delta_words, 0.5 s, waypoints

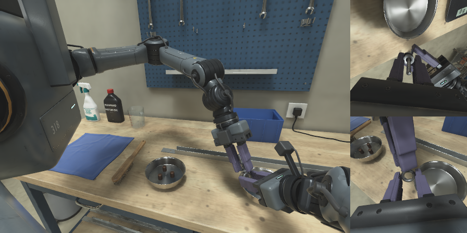R 189 344 354, -28 51 81, 92 -10 38, 31. L 176 318 376, 28 85 -44, 67 -50 -54, 23. Base. Camera 452, -2 38 92, 100 5 0

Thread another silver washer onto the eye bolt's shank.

R right 0 close 29 L left 1 up 2 away 1 open 17 B500500500
